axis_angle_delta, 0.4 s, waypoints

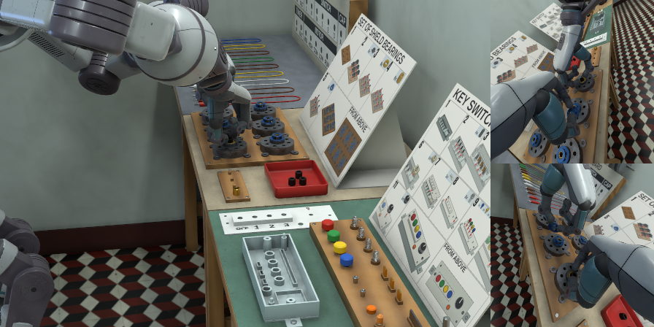R 555 -307 26, 0 0 -100, 86 51 0, 7, tips 24 39 133, 26 78 135, 9 54 93. L 570 -178 62, 0 0 -100, -36 93 0, 6, tips 25 -38 134, 27 -74 136, 9 -55 82. Base. Camera -85 -1876 707, 36 84 -40, 92 -40 -1

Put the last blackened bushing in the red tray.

right position: 0.0 0.0 0.0; gripper: 0.0; thumb: 0.0 0.5 0.0; index: 0.0 -0.4 0.0; middle: 0.0 0.0 0.0
left position: 0.0 0.0 0.0; gripper: 0.0; thumb: 0.1 -0.4 -0.2; index: 0.0 0.3 -0.1; middle: 0.0 0.0 0.0
base: 0.0 0.0 0.0
